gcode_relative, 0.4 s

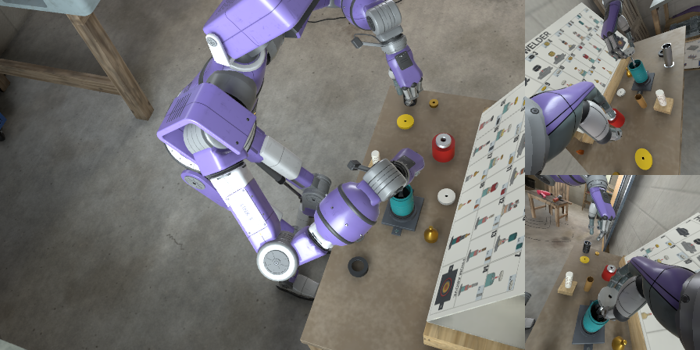R 434 -52 184, -16 10 -98, 35 94 3, 36, tips 15 21 124, 24 72 126, 6 71 125, -10 42 56. L 383 187 183, 0 1 -100, -71 70 1, 13, tips 15 -27 124, 15 -67 126, 7 -43 74, -10 -40 66. Base. Camera 709 -817 1527, -38 42 -82, 91 35 -23

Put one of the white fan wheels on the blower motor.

T1 G91 G1 X0.2 Y-0.2 Z-17.0 A0.2 B0.2 C0.0 S21.2
T2 G91 G1 X0.0 Y0.0 Z0.0 A0.0 B0.0 C0.0 S13.5
